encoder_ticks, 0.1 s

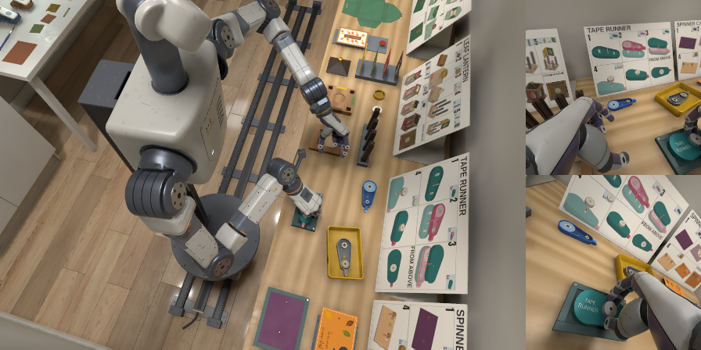R joints 13 9 -58 109 -21 -99 73, 409 -14 848, 0 0 -100, 94 -34 0, 21, tips 15 29 124, 24 65 125, 7 64 125, -10 43 55, -22 42 51. L joints 26 66 -59 117 39 -26 68, 463 181 917, -1 -56 -83, -100 6 -3, 39, tips 15 -10 124, 15 -84 125, 6 -44 74, -10 -40 66, -21 -39 59. Torso joints 793. Base. Camera 344 -465 1942, -9 44 -89, 98 19 0
2192,2156,1391,3289,1812,923,2881,21,15,29,124,24,65,125,7,64,125,-10,43,55,-22,42,51,2349,2799,1373,3380,2496,1749,2823,39,15,-10,124,15,-84,125,6,-44,74,-10,-40,66,-21,-39,59,793,0,0,2048

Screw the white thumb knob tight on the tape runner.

2193,2165,1388,3294,1822,937,2869,18,14,29,124,24,65,124,7,65,125,-10,42,56,-22,42,51,2349,2798,1372,3380,2496,1748,2823,39,15,-10,124,15,-84,125,6,-44,74,-10,-40,66,-21,-39,60,793,0,0,2048
